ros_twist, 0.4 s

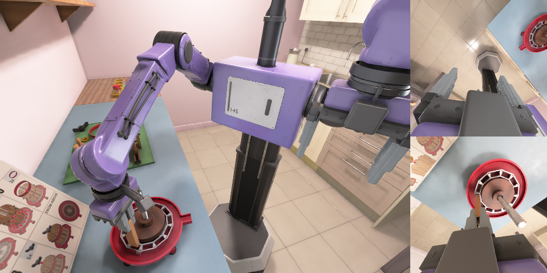R 609 -88 1030, 0 0 -100, -94 -34 0, 10. L 389 260 1267, 0 0 -100, 0 -100 0, 94. Base. Camera 710 216 1468, -68 -48 -56, -59 81 2

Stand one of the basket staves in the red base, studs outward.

right_twist: {linear: {x: 0.001, y: 0.001, z: -0.038}, angular: {x: 0.01, y: -0.01, z: 0.00}}
right_gripper: {position: 0.000}
left_twist: {linear: {x: 0.000, y: 0.000, z: 0.000}, angular: {x: 0.00, y: 0.00, z: 0.00}}
left_gripper: {position: 0.094}
cmd_vel: {linear: {x: 0.000, y: 0.000}, angular: {z: 0.000}}
